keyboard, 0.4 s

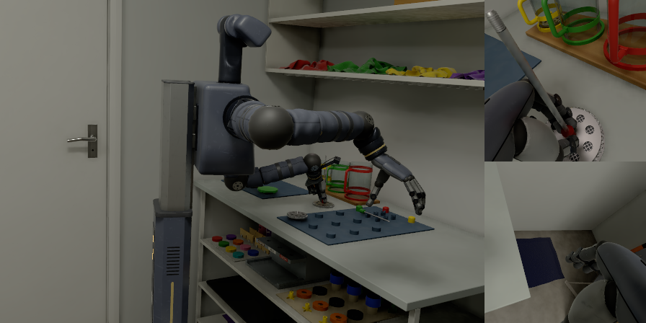R 400 325 1234, 0 100 0, 96 0 -29, 96, tips 15 -12 123, 21 106 124, 4 106 125, -13 107 122, -28 104 102. L 376 538 2084, 35 94 1, 2 0 -100, 8, tips 16 -36 123, 23 -58 125, 6 -59 124, -10 -40 61, -21 -40 55. Base. Camera 565, 1 19 98, 100 -5 0

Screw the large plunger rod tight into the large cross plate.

L> f1 e40 x8 thumb 1 -5 -3 index 0 1 0 middle 0 1 0 ring 0 -1 -2 little -1 -1 -3
